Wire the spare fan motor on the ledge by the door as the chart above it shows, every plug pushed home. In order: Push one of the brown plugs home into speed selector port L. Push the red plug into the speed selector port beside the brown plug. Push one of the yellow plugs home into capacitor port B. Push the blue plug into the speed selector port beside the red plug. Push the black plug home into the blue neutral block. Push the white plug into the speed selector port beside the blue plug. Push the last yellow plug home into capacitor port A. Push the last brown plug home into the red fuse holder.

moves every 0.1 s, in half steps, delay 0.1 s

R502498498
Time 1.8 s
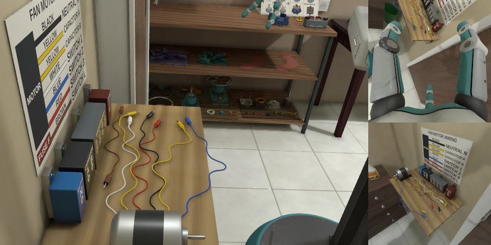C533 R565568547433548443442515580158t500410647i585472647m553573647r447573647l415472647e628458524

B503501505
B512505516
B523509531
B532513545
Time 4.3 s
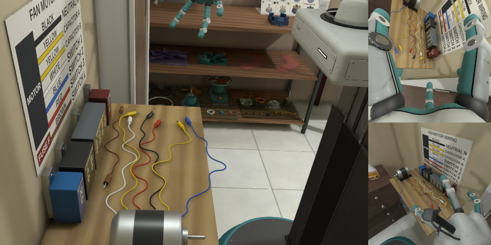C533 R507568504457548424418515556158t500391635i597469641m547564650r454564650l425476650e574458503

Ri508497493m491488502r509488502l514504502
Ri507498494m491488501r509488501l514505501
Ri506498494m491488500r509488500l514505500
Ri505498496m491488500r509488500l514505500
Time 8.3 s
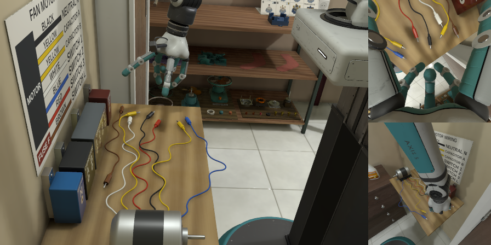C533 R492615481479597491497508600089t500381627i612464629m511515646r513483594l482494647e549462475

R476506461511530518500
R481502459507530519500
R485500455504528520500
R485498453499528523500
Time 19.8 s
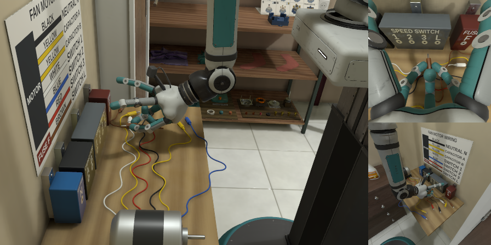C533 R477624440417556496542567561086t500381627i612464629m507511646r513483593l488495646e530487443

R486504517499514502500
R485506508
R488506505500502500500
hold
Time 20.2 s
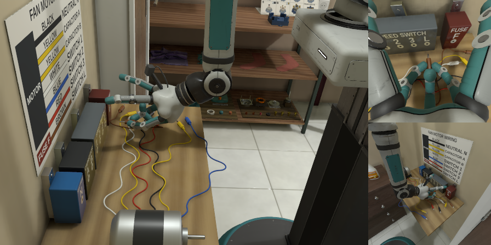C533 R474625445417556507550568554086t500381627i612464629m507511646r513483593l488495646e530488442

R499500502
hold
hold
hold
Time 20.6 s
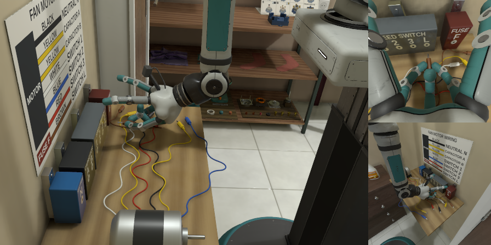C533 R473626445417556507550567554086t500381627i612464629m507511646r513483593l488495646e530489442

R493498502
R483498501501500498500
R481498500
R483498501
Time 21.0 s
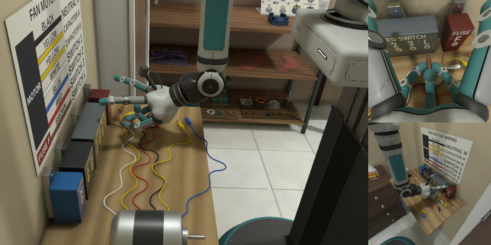C533 R471626445418556507551567554086t500381627i612464629m507511646r513483593l488495646e530489442

R487500502
R487502502
R489502501
R491502501
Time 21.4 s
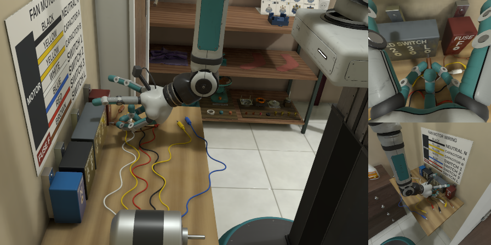C533 R467626445418556508551567554086t500381627i612464629m507511646r513483593l488495646e529489443

R491502501
R491502501
R493502502
R495500503
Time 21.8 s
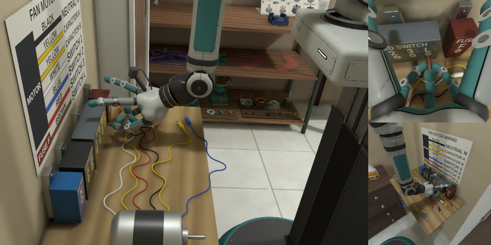C533 R465627445418556507551567554086t500381627i612464629m507511646r513483593l488495646e529490443

R494496500
R493496502
R495496503
hold
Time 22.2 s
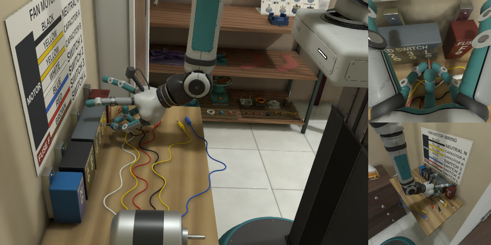C533 R464627445418557507551567554086t500381627i612464629m507510646r513483593l488496646e528491443

R499498502
hold
hold
Rm503505500l494498500
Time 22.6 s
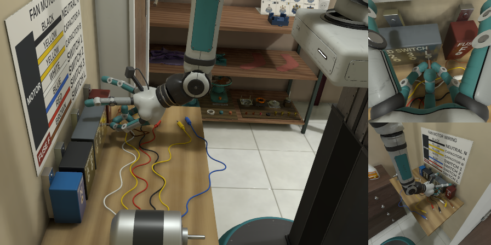C533 R463627445418556507551567554085t500381627i612464629m506510645r513483593l489496646e528491444

hold
Rm503505500
Rm504505500l495498500
Rl498499500
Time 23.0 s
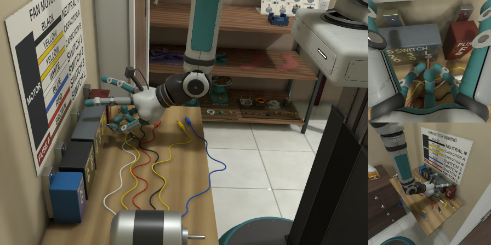C533 R463627445418556507551567554088t500381627i612464629m509514645r513483593l484495646e528491444

Rm502502500
Rl501501500
Rm500499501
Rl501501501
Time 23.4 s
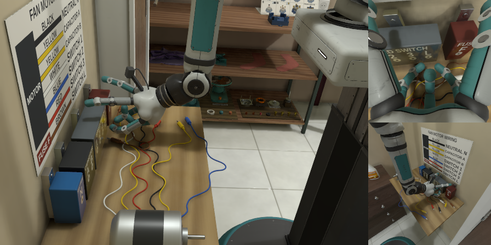C533 R463627445418556507551567554091t500381627i612464629m511517645r513483593l482494646e528491444

hold
Rm499499501l500500501
hold
R502498501
R508498494499502502500m500499500
R515500486499506502500
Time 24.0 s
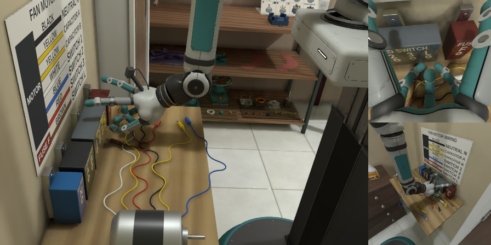C533 R463627445418556507551567554090t500381627i612464629m511516647r513483593l482495647e528491443

R522502476500508500500
R528502471500508500500
R527500473500508500500
R521500479500508500500
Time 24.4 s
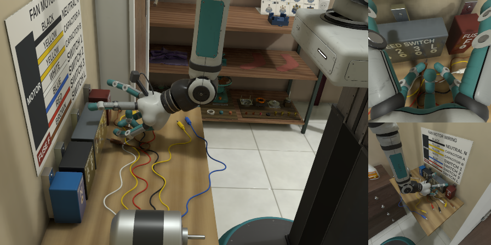C533 R467628440418556512553567552090t500381627i612464629m511515647r513483593l482495647e530491436

R513500485
R509500490500502500500
hold
hold
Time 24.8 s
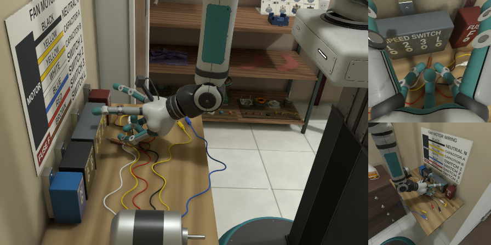C533 R471628436419556515555567550090t500381627i612464629m511515647r513483593l482495647e532492431

hold
R494508500500506500500
R485518502500512500500
R483524501500514500500
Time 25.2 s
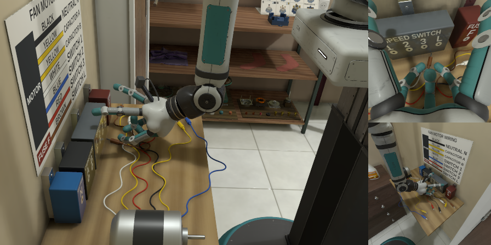C533 R470629436419556517556567549090t500381627i612464629m511515647r513483593l482495647e532492430

R487526502500512500500
R491520503
R497514503499504502500
R499510502
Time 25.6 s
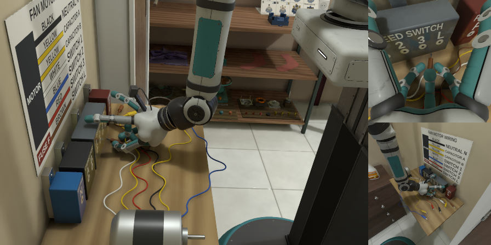C533 R466634436420556523560567544090t500381627i612464629m511515647r513483593l482495647e530498428

R499506502500500500500
R501502503
hold
hold
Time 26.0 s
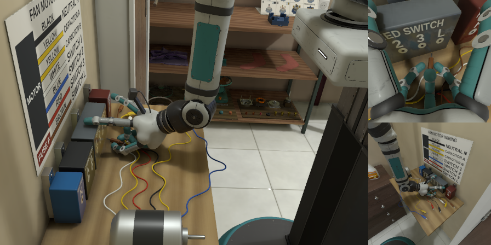C533 R466636436420556524560567543089t500381627i612464629m511514646r513483593l483494647e530500427

Rm496496500l501502500
Rm492491493l505503498
Rm492491493l508504497
Rm492491493r499500500l511505493
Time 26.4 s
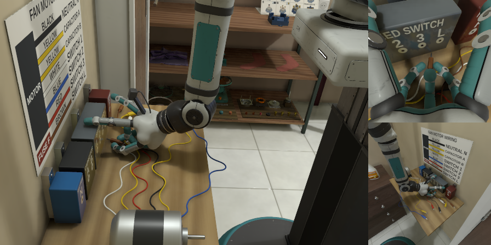C533 R466636436421556524560567543087t500381627i612464629m509511646r513483593l484494646e530500427

Rm492491492l511505493
Rm491492492l511505493
Rl510505494
Rm491494494
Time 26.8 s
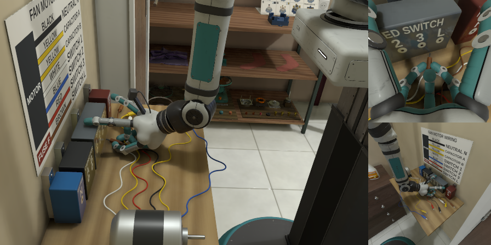C533 R466636436421556524560567543083t500381627i612464629m507506642r513483592l487495645e529500428

hold
Rm492495494
hold
hold
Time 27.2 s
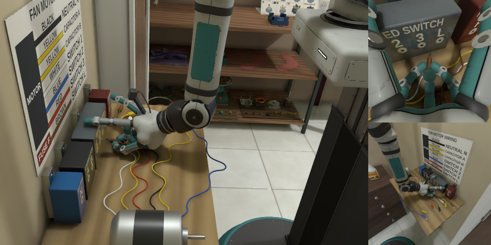C533 R466636436421556524560567543083t500381627i612464629m507506642r512483592l487495645e529500428

R504480499
R511462499
R516456497
R520462498
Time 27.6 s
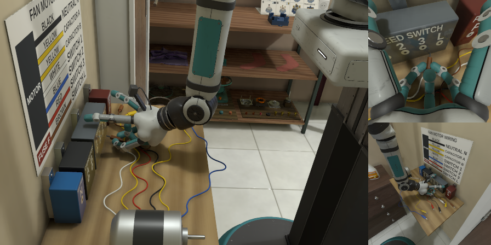C533 R467632436421556524560567543083t500381627i612464629m506506641r512483593l487495645e531496428

R513476500
hold
hold
hold
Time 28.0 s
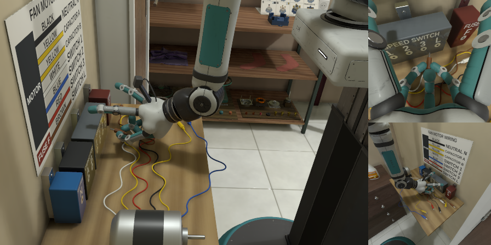C533 R470627435421556524560567543083t500381627i612464629m506506641r512483593l487495645e533492427

R503482516500494500500
R503462532502486501500
R500442552503480499500
R496432568503474499500
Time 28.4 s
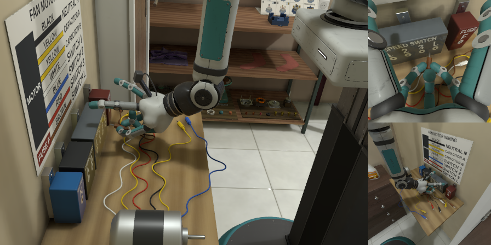C533 R469625437420556521559567546083t500381627i612464629m506506641r512483593l487495645e534488432

R479438575504470501500
R458456573504470501500
R450482560503474499500
R451502543502480501500
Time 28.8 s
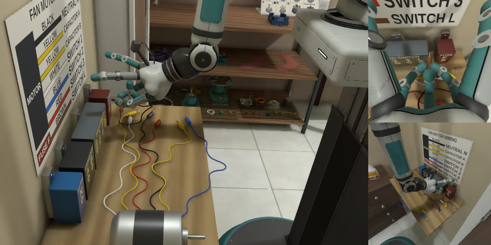C533 R464611453417556504547565560083t500381627i612464629m506506641r512483593l487495645e535476453

R467514525502488501500
R483518514
R494514505500498500500
R499510502
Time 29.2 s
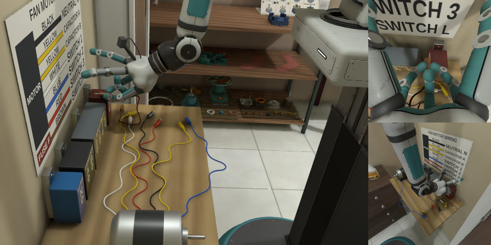C533 R456613459417556497541564565083t500381627i612464629m506506641r512483593l487495645e533480461

R501508503506500502500
R504506501508500500500m491497495l508508495
R504506501498502499500l507509495
R503506503488502498500
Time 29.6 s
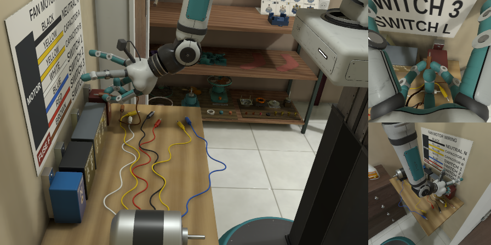C533 R456615459417555498539563567083t500381627i612464629m508504640r512483593l489492644e532481461

R503504503496500499500
R504504501509500499500
hold
hold
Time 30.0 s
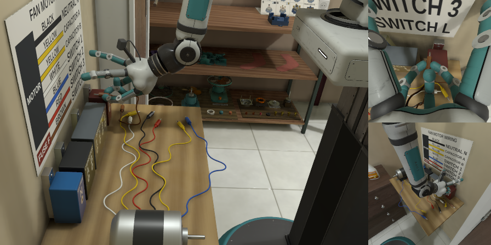C533 R456615459417556497540563567083t500381627i612464629m508504640r512483593l489492644e532481461

hold
R503504503496500499500m494499497l504506497
R503502503490500499500
R503502503488500498500
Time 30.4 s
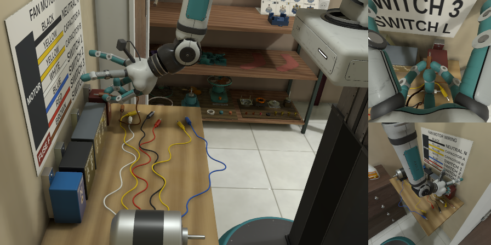C533 R456615459417556498540562567083t500381627i612464629m508504640r512483593l489492644e532481461

R503502503490500499500
hold
Rm497499499l503503499
hold
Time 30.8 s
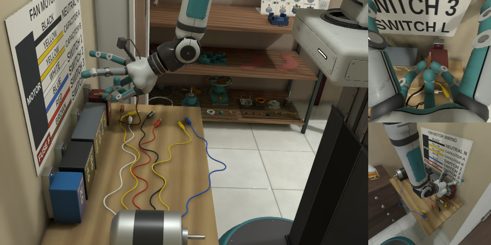C533 R456615460417556493540567563083t500381627i612464629m508504640r512483593l489492644e532481463

hold
R502500501508502500500
R503498499518502502500
R503496497520500502500
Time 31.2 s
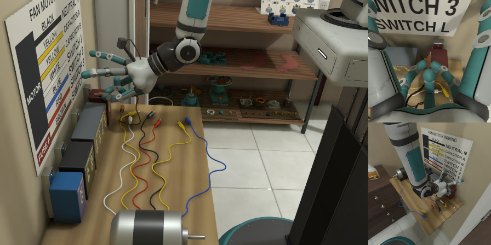C533 R456615460417556495540565564083t500381627i612464629m509504640r512483593l489491645e532481463

R503496499518500502500
hold
R504498501l504503498
hold
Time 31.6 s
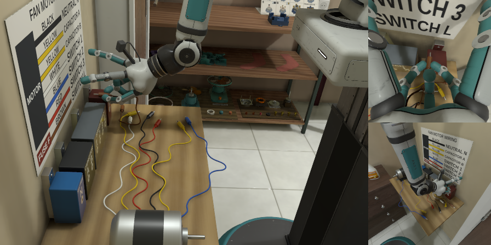C533 R456614459417555502540557572083t500381627i612464629m508505641r512483593l489492645e532480459

hold
hold
Rm503504503l497500500
Rm504507504l495500500
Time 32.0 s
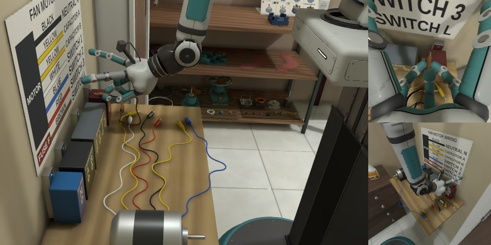C533 R456614459417555502540557572084t500381627i612464629m508505641r512483593l489492645e532480459

Rm505510505l494500500
Rm503506503l496500500
Rm498500501l500501501
Rm495496500l503502501
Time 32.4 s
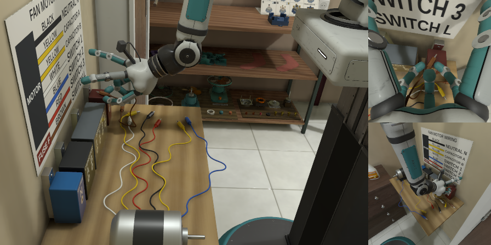C533 R456614459417555502540557572089t500381627i612464629m513513645r512483593l484492645e532480459

hold
Rm494497500
Rm494497500l502502500
Rm493498499l503503499
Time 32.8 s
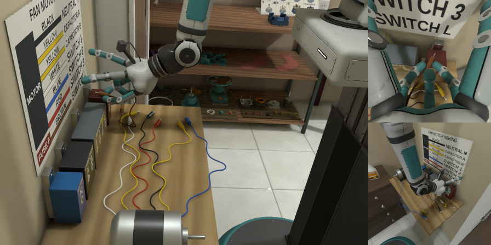C533 R456614459417555502540557572086t500381627i612464629m510509646r512483593l486493646e532480459

Rm492497498l504504499
Rm491497496l506504497
Rm492498496l507504496
Rm490492493l511505494
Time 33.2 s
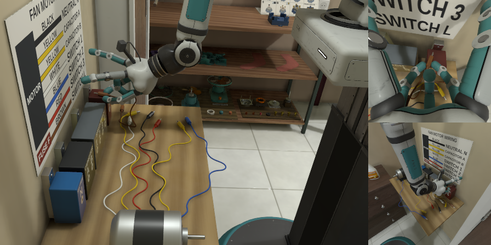C533 R456614459417555502540557572084t500381627i612464629m508508647r512483593l485494647e532480459

Rl511505494
hold
hold
hold
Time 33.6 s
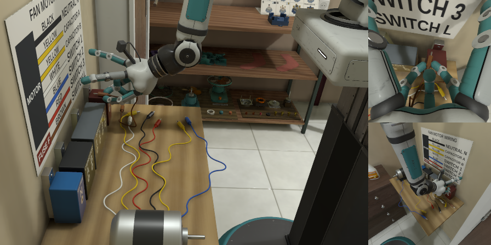C533 R456614459417555502540557572084t500381627i612464629m508507646r512483593l486495647e532480459

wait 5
R509488499
R522478496500498500500
R545480489496494501500
R567492481492492500500
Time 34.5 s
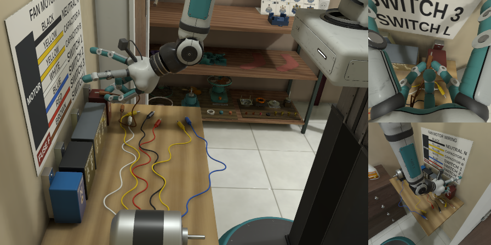C533 R458612459417555502539557572084t500381627i612464629m508507646r512483593l486495647e534478459

R571512474490490499500
R562532469488486498500
R537548468488486498500
R515552471488488498500
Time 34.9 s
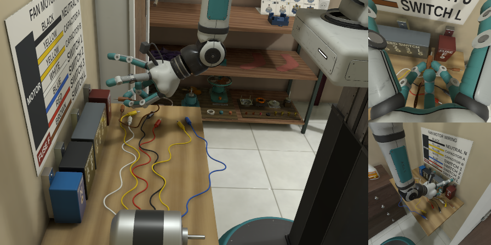C533 R472615452418556491534562570084t500381627i612464629m508507646r512483593l486495647e534478459

R507544477492492500500
R505530485494494498500
R505518491496494499500
R503512497496496499500
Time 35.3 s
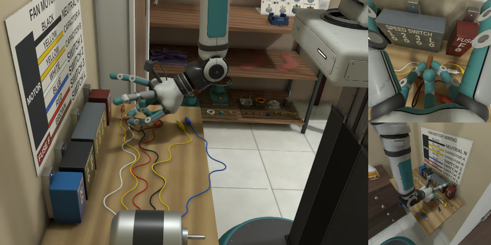C533 R474624447419556482530566568084t500381627i612464629m508507646r512483593l486495647e528488458

R503506499
hold
hold
hold
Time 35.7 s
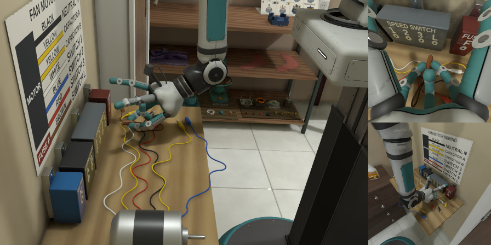C533 R475626446420556479530567568084t500381627i612464629m508507646r512483593l486495647e527489459

hold
R491498501
R482498503
R482500503
R485500502
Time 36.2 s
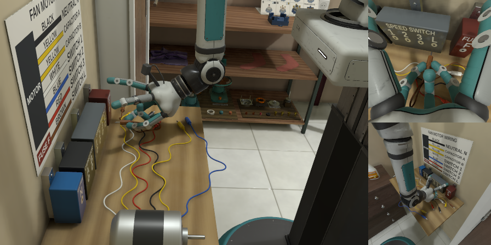C533 R472626446420556479529567568084t500381627i612464629m508507646r512483593l486495647e527489459

R485500502
R487500500
R489502501
R491502501
